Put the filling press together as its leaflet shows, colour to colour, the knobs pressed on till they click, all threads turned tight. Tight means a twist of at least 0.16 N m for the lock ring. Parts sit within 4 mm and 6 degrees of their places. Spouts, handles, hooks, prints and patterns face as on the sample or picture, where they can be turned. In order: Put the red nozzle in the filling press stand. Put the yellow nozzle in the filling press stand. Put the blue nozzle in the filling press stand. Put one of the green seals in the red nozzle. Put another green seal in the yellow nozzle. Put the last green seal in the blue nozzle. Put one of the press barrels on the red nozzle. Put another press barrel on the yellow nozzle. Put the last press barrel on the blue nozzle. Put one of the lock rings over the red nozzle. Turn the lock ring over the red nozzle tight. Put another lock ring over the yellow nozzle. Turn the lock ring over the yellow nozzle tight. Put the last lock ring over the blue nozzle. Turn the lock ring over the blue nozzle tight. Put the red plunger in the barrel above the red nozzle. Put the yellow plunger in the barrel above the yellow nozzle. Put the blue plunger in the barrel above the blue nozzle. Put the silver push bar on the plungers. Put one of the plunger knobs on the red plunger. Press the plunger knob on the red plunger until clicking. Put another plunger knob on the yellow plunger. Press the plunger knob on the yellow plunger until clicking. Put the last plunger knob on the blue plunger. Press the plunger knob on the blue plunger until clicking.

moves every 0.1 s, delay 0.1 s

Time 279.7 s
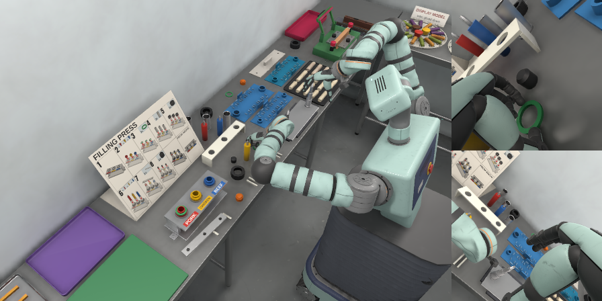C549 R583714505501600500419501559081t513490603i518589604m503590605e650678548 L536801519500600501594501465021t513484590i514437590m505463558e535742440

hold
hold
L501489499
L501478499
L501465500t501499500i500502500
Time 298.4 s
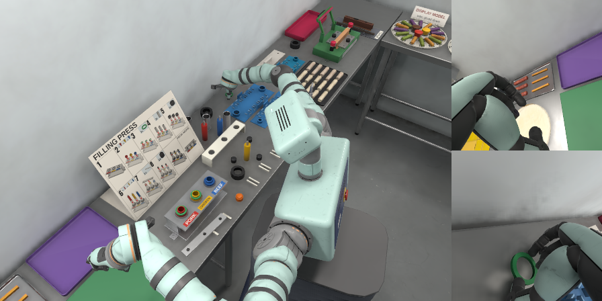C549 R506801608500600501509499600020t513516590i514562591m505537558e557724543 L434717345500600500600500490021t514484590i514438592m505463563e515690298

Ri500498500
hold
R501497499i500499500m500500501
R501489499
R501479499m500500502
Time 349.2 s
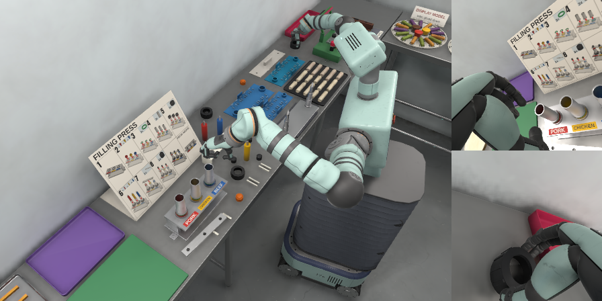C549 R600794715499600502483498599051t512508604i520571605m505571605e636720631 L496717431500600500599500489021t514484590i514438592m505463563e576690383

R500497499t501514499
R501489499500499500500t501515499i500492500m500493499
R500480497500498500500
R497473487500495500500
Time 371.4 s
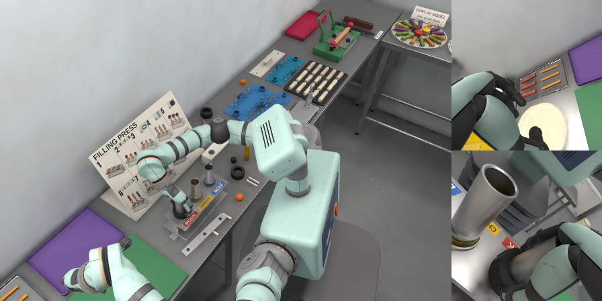C549 R464771423501600499581498442050t513509605i520572606m505570605e497736481 L423717332500600500599500489021t514484590i514438592m505463563e504689285

R502499500
hold
Rt500513499m500494500
R502499500500503499500t500505500i500499500m500497500
R502499500500506499500t500499500i500501500m500501500
R502500501500505499500t500499500
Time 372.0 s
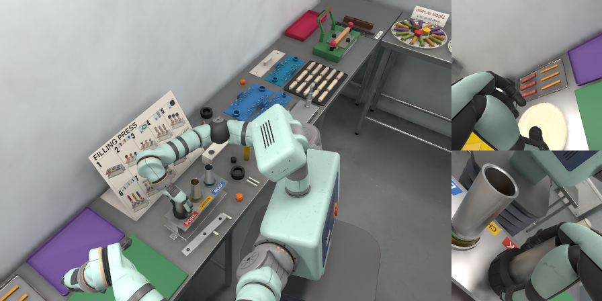C549 R464771423501600499581499442050t513508605i520572606m505571605e497736481 L423717332500600500599500489021t514484590i514438592m505463563e504689285

R502500501500502499500t500499500i500502500m500502500
R501500501500491499500t501499500i500503500m500503500
R501500500500477499500t501498500i500503500m500503500
R501500500501464500500i500501500
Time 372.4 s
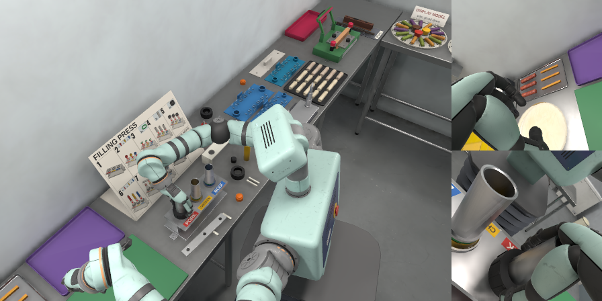C549 R464771423501600498583498444055t513506605i520574606m505573605e497736481 L424717332500600500599500489021t514484590i514438592m505463563e504689285

R501499500500454500500i500499500
R501499501500449500500
R501499501500448500500t499499500i500500499m500502500
R501499501500448500500i500501500
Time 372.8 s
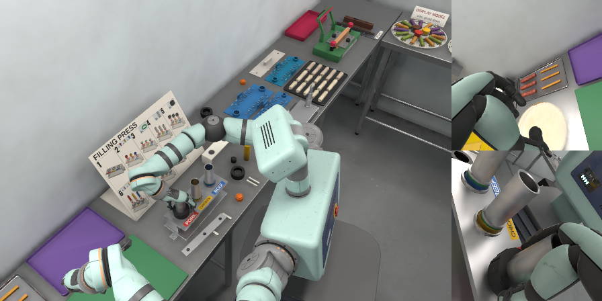C549 R464771423502600500600498506058t513504605i520574606m505575605e493719467 L423717332500600500599500489021t514484590i514438592m505463563e504690285

R501499501500448500500t499499500i500501500m500501500
R501499501500448500500t500499500i500501500e504478484
R501499501500448500500
R501499501500448500500i500501500
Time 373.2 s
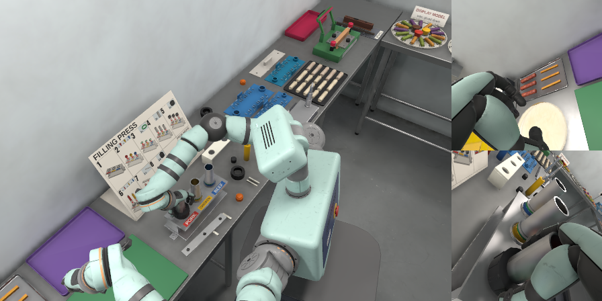C549 R464771423502600502565498576060t513503605i520575606m505576605e494706456 L424717332500600500599500489021t514484590i514438592m505463563e504690285

R502499500500448500500
R502499500500448500500e505486513
R501499500500448500500
R501499500500449500500
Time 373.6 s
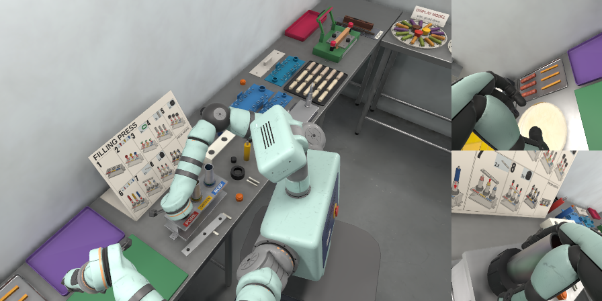C549 R464771423500600503490497600061t513503605i520576606m505576605e496697459 L423717332500600500599500489021t514484590i514438592m505463563e504690285

R502499501500449499500
R501499501500448499500e509494536
R501500500499448500500
R502500500499449500500
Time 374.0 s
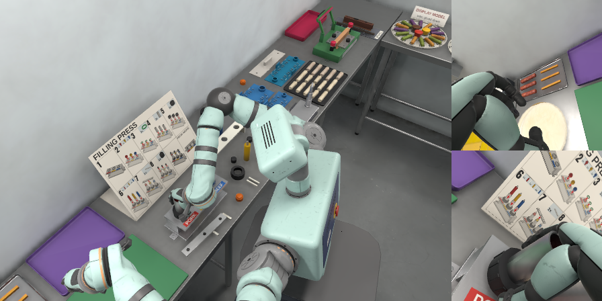C549 R464771423499600502422497562061t513503605i520576606m505576605e500692471 L424717332500600500599500489021t514484590i514438592m505463563e504690285

R502499501500449499500
R501500501500449499500
R501500501499449500500
R501500501499455500500
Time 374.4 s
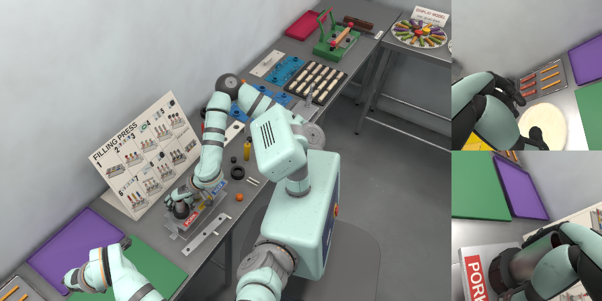C549 R465771423498600501401498488061t513503605i520576606m505576605e507694490 L423717332500600500599500489021t514484590i514438592m505463563e504690285

R500500501500465499500i500500499
R499500501500480499500
R499500501499493500500
hold
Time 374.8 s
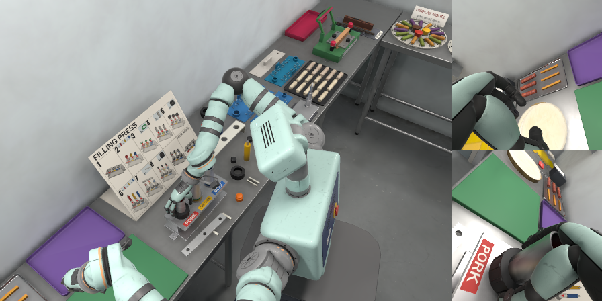C549 R465771423498600500421498439061t513503605i520576605m505576605e512695499 L423717332500600500599500489021t514484590i514438592m505463563e504690285

hold
R501500501500499499500i500496501m501498500
R501500500500498499500t500503500i500493501m501495500
R500500500500499500500i500498501m500495500
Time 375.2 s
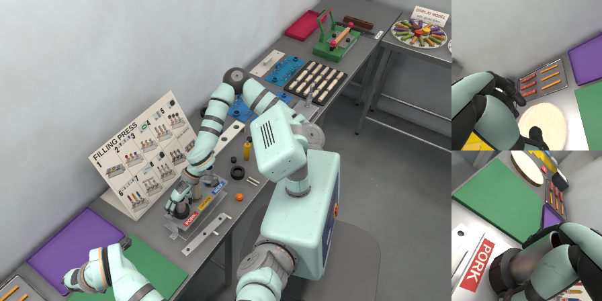C549 R465771423498600499423497436060t513503605i520575605m505576605e512696499 L423717332500600500599500489021t514484590i514438592m505463563e504690285

R500500501500502500500t500503500i500501500m500495500
R500500501500514499500t500503500m499500500
R501500501500527499500t500503500i500502500m500501500
R501500501500539500500t500503500i500501500
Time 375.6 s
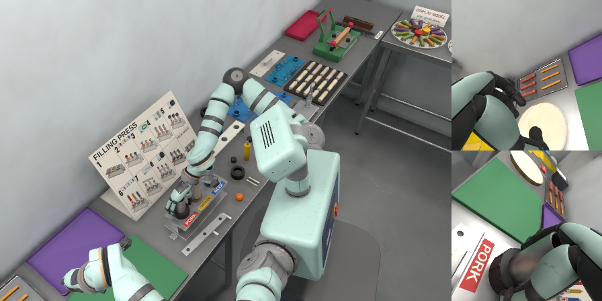C549 R465771423498600499419498441054t513506605i520573606m505572605e511696499 L423717332500600500599500489021t514484590i514438592m505463563e504690285

R500500501500548500500t500504500
R499499500500551500500t500501500i500499500m500498500
R499500500500552501500t500508499i499496500m500494499
R500500501500552501500t501516498i499492500m500491499
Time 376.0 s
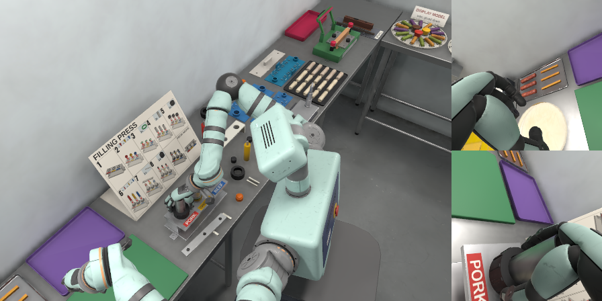C549 R465771423498600500400498501053t513508605i520574606m505573605e505694488 L424717332500600500599500489021t514484590i514438592m505463563e504690285

R501500501500553500500t502520497i499491499m500490498
R501500501500553500500
R501500501500552500500t502521496i500490499m499488498
R501500502500552501500
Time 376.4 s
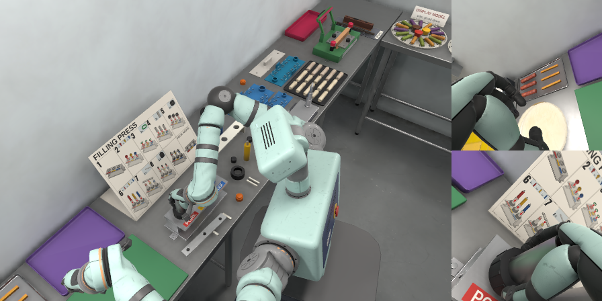C549 R464771423499600502429498570049t512510604i520571605m506571605e499693469 L423717332500600500599500489021t514484590i514438592m505463563e504690285

R502500502500552501500e491518475
R502500501500552500500
R502500501500552500500
R502500501500552500500t502519498i499493500m500491499
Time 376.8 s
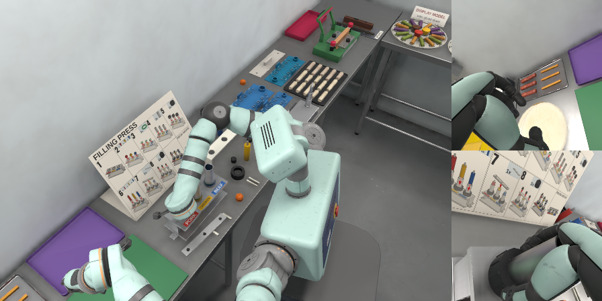C549 R464771423500600502497498600049t512509604i521570605m505570605e496698458 L423717332500600500599500489021t514484590i514438592m505463563e504690285

R503500501500552501500t502517498i499495500m500492499
R503501500500551501500t502515499m500493499
R502502500499552500500t502514499i499496500m500494499e494530510
R502502500499552500500t502515499
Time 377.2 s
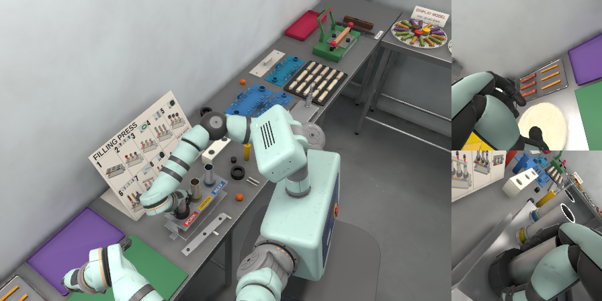C549 R464771423501600502567498574049t512508604i520570605m505570605e494706456 L423717332500600500599500489021t514484590i514438592m505463563e504689285

R502503500500550500500t502520497i499493499m499491498
R502503500500544500500t502522496i499491499m499490498
R502503500500538500500t502523496
R502503500500532499500
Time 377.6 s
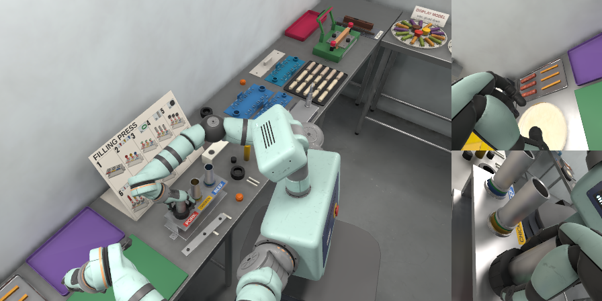C549 R464771423502600500599498513049t512509604i520570605m505570605e493718466 L424717332500600500599500489021t514484590i514438592m505463563e504690285

R502502500500528499500t502521497
R502502500500527499500t502520498i500493500
R502502500500526499500t501518498m501491499e506528517
R502502500500522499500t501517498i499494500m501492499
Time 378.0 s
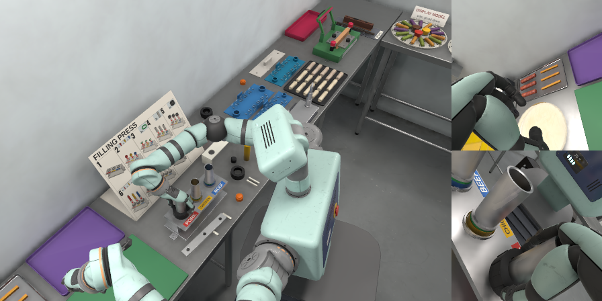C549 R464771423502600499595498470049t513509605i520570605m505570605e494728475 L424717332500600500599500489021t514484590i514438592m505463563e504690285

R502502500500518500500
R501502499501511500500t503520497i499493499m500491498
R501502499501504499500t504521497i499492500m499490498
Rt504522497m499489498
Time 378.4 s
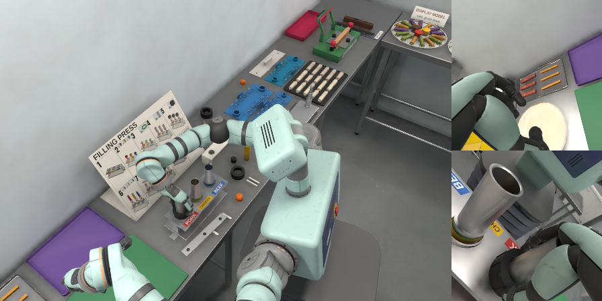C549 R464771423501600498585499448049t511509604i520570605m506571605e497735480 L424717332500600500599500489021t514484590i514438592m505463563e504690285

hold
R501499500500500500500t504522496i499492499
hold
hold
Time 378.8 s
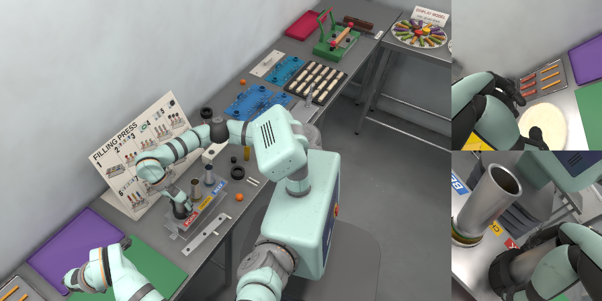C549 R464771423501600498586499448049t512509605i520570606m506571605e497735480 L423717332500600500599500489021t514484590i514438592m505463563e504690285

hold
R501499500500500500500
hold
R502499500
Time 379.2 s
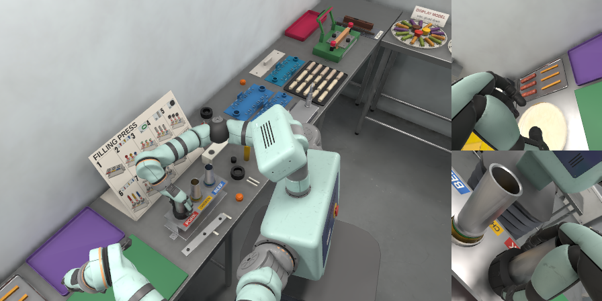C549 R464771423500600498586499449049t512510604i520571605m506571605e497735480 L423717332500600500599500489021t514484590i514438592m505463563e504690285

hold
R501499500500500500500
hold
hold
hold
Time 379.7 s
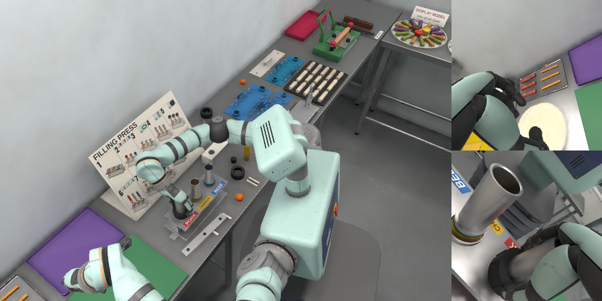C549 R464771423499600498587499450048t513510604i520571605m506571605e497734480 L423717332500600500599500489021t514484590i514438592m505463563e504690285

hold
R502501500501504499500t501512499i500495500m499494499
R502503500501508498500t500501500i500499500m500499500
R502503500500506498500t500499500i500501500m500501500
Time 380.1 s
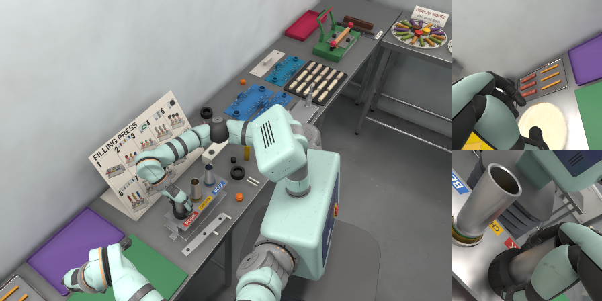C549 R464771423500600499585499447050t512509604i520571605m506571605e497735480 L423717332500600500599500489021t514484590i514438592m505463563e504690285

R502502500500501499500i500502500m500502500
R501502500500491500500t502500500i500503500m500502500
R501501500501481500500t502499500i500504500m500503500
R501500500501473500500t501494500i500505500m500505500
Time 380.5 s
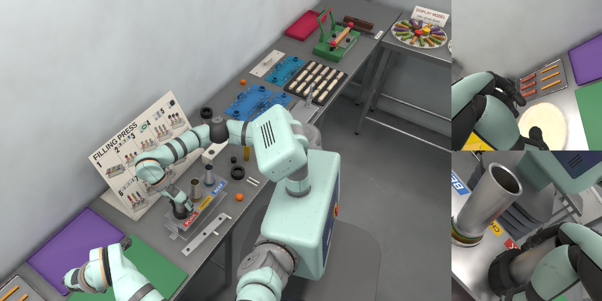C549 R464771423502600498588498452054t513506604i520573605m506573605e496734480 L424717332500600500599500489021t514484590i514438592m505463563e504690285

R501499500500466500500i500503500m500503500
R501499501500463500500i500501500
R501499501500464500500t500499500
R501499501500469500500t500501500
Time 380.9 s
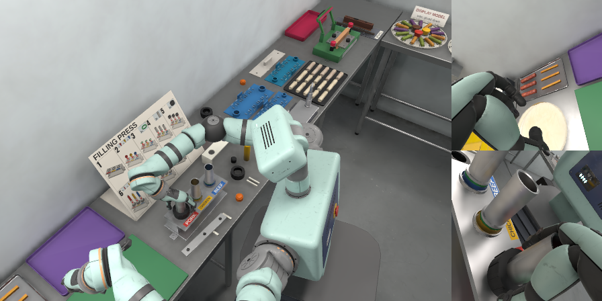C549 R464771423503600500600497501063t513501604i520577605m506576605e493722469 L423717332500600500599500489021t514484590i514438592m505463563e504690285

R502499501500476500500
R502500501500486500500
R501500501
hold
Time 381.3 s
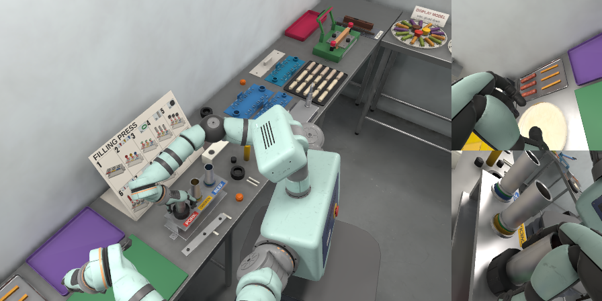C549 R465771423503600501595497531062t513502604i520577605m506576605e493714462 L424717332500600500599500489021t514484590i514438592m505463563e504690285

hold
R501499501500499501500t500504500i500497500m500497500
R501499501500497501500t500506500i500495500m500495500
R502500501499497500500t500506500i500495500
R502500500499501500500t500505500i500495500m500495500
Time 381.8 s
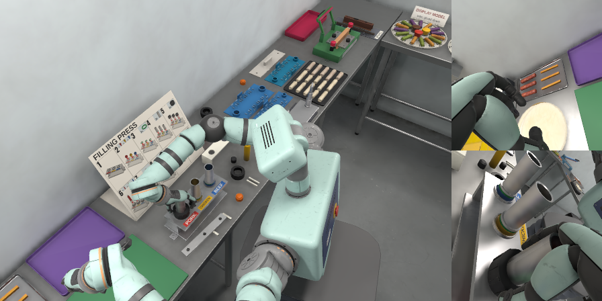C549 R464771423502600501594498533057t513505604i520574605m506574605e493713461 L423717332500600500599500489021t514484590i514438592m505463563e504690285

R501500500500512500500t500503500i500499500m500499500
R502501501500523500500t500509500i499497500m500497499
R502502501499528500500t501517499i499493500m499494499e500525519
R502502501499529500500t502522497i499491499m499491498
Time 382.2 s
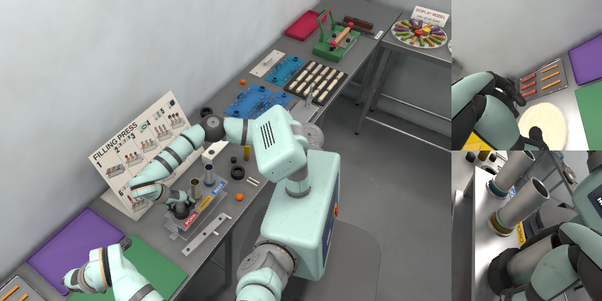C549 R464771423502600501599498517052t512507604i520571605m506571605e493716464 L423717332500600500599500489021t514484590i514438592m505463563e504690285

R502503501500527500500t504521498
R502503500500526500500t506522497i499489499m500489498
R502503500500526500500
R501503500500525499500t508523496i498490499
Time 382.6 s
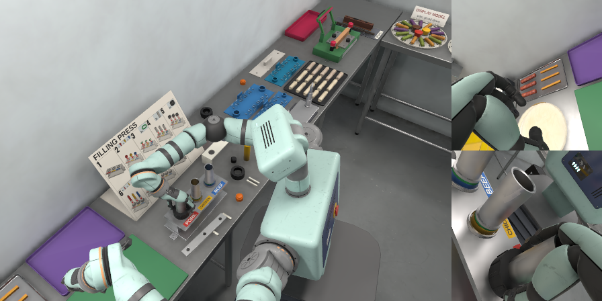C549 R464771423502600499597498478049t509508604i521569605m506570605e494726473 L424717332500600500599500489021t514484590i514438592m505463563e504690285

R501503500500521499500
R501503500500517500500t510523496
R501503499500511500500t511520498i497492500m498491499
Rt512517499i497494500m498492499
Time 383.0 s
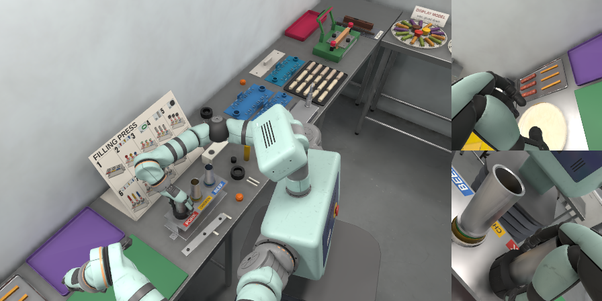C549 R465771423502600498587497450048t508508604i521568605m507570605e496733480 L424717332500600500599500489021t514484590i514438592m505463563e504690285

Rt511514499i498495499m499495499
R501503501t509511500i498497500m499497500
R501499501500500500500t508510500
hold
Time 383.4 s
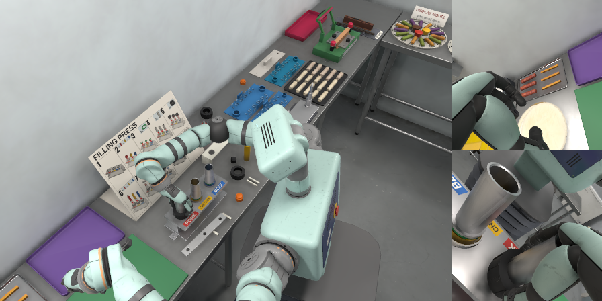C549 R464771423502600498585497448049t509507604i520569605m505569605e496734480 L424717332500600500599500489021t514484590i514438592m505463563e504690285

hold
hold
R502498501500500500500
hold
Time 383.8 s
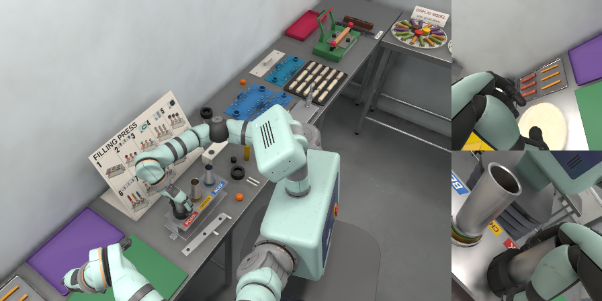C549 R464771423502600497586497449049t510507604i520569606m505569605e496734480 L423717332500600500599500489021t514484590i514438592m505463563e504690285

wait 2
Rm500497499
Rt503505500i500498500m500499500
Rt500499500i500501500m500501500
hold
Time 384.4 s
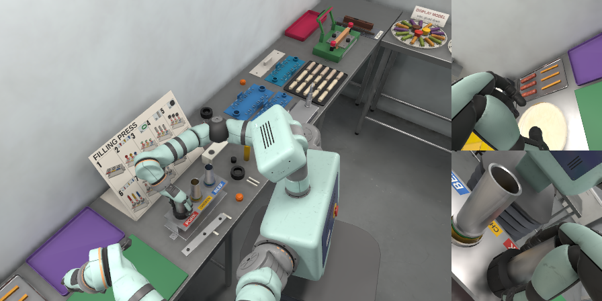C549 R464771423502600497586497450050t511507604i520570606m505570605e496734480 L423717332500600500599500489021t514484590i514438592m505463563e504689285

Rt500498500i500502500m500502500
Rt501498500i500503500m500502500
R501499500t501497500i500504500m500504500
Rt501496500i500505500m500506500
Rt501497500
